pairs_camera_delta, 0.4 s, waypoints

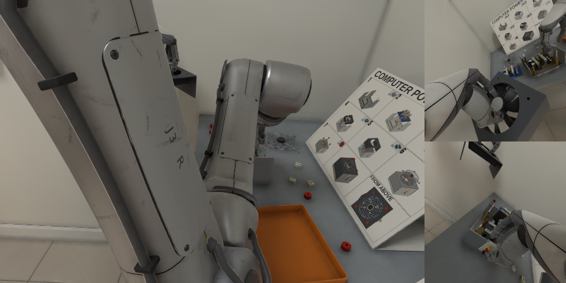R 82 31 639, -6 86 50, -6 -51 86, 28, tips 15 29 134, 26 73 135, 7 72 135, -11 44 72. L -149 -212 800, -7 86 50, -96 8 -28, 22, tips 14 -24 134, 19 -76 135, 7 -49 67, -11 -47 60. Base. Camera 438, 7 -86 -50

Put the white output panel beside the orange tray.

R: position x=-3 y=+27 z=+15 rotation rx=+0.1 ry=-0.1 rz=+0.0 grip=-1 thumb thumb_x=+0 thumb_y=+1 thumb_z=+0 index index_x=+0 index_y=-1 index_z=+0 middle middle_x=+0 middle_y=-1 middle_z=+0 ring ring_x=+0 ring_y=+0 ring_z=+0 | L: position x=+0 y=-1 z=-1 grip=-15 thumb thumb_x=-4 thumb_y=-29 thumb_z=-9 index index_x=+2 index_y=+27 index_z=-9 middle middle_x=+0 middle_y=+1 middle_z=+0 ring ring_x=+0 ring_y=+0 ring_z=+0 | base forward=+0 left=+0 turn_left=+0.0
